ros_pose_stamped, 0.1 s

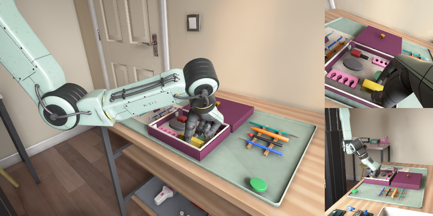R 539 -197 43, -26 24 -94, 96 20 -21, 9, tips 20 37 149, 21 76 150, 8 54 78, -13 51 69. Camera 206 -623 422, 42 79 -45, 86 -50 -7
pose: {position: {x: 0.5389, y: -0.1971, z: 0.0431}, orientation: {x: -0.634, y: -0.752, z: -0.009, w: 0.180}}
gripper: {position: 0.0088}
thumb: {thumb_x: 0.0199, thumb_y: 0.0369, thumb_z: 0.1485}
index: {index_x: 0.0211, index_y: 0.0759, index_z: 0.1503}
middle: {middle_x: 0.0083, middle_y: 0.0537, middle_z: 0.0782}
ring: {ring_x: -0.0134, ring_y: 0.0507, ring_z: 0.0690}

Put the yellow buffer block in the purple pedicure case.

pose: {position: {x: 0.5393, y: -0.1971, z: 0.0410}, orientation: {x: -0.634, y: -0.753, z: -0.009, w: 0.178}}
gripper: {position: 0.0000}
thumb: {thumb_x: 0.0206, thumb_y: 0.0425, thumb_z: 0.1474}
index: {index_x: 0.0219, index_y: 0.0701, index_z: 0.1490}
middle: {middle_x: 0.0082, middle_y: 0.0537, middle_z: 0.0781}
ring: {ring_x: -0.0134, ring_y: 0.0507, ring_z: 0.0689}
